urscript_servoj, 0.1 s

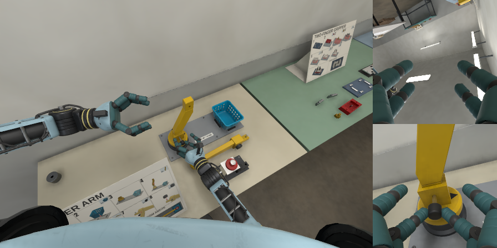R joints -12 2 -30 81 -22 7 122, 452 35 109, 81 54 -23, 48 -84 -26, 72, tips 18 -44 132, 19 44 131, -19 16 129, -19 -16 129. L joints 61 83 -92 117 8 47 -59, 393 142 393, 18 -98 0, 91 17 38, 58, tips 19 37 130, 19 -37 131, -19 -37 131, -19 37 131. Torso joints 927. Base. Head 3 57. Camera 122 6 764, 54 3 -84, 5 -100 0
servoj([-0.2044, 0.0304, -0.5248, 1.4077, -0.3860, 0.1265, 2.1333]) # right
rq_move(90) # right
set_thumb([0.018, -0.044, 0.132]) # right
set_index([0.019, 0.044, 0.131]) # right
set_middle([-0.019, 0.016, 0.129]) # right
set_ring([-0.019, -0.016, 0.129]) # right
servoj([1.0623, 1.4447, -1.6132, 2.0404, 0.1361, 0.8272, -1.0284]) # left
rq_move(123) # left
set_thumb([0.019, 0.037, 0.130]) # left
set_index([0.019, -0.037, 0.131]) # left
set_middle([-0.019, -0.037, 0.131]) # left
set_ring([-0.019, 0.037, 0.131]) # left
set_torso([0.927])
set_base([0.000, 0.000, 0.0000])
set_head([0.0534, 0.9943])

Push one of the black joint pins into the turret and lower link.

servoj([-0.1874, 0.0207, -0.5268, 1.3917, -0.3845, 0.1216, 2.1326]) # right
set_thumb([0.018, -0.044, 0.131]) # right
set_index([0.019, 0.045, 0.131]) # right
set_middle([-0.019, 0.001, 0.124]) # right
set_ring([-0.019, -0.002, 0.124]) # right
rq_move(122) # left
set_middle([-0.019, -0.038, 0.131]) # left
set_ring([-0.019, 0.038, 0.131]) # left
set_base([0.000, 0.000, -0.0002])
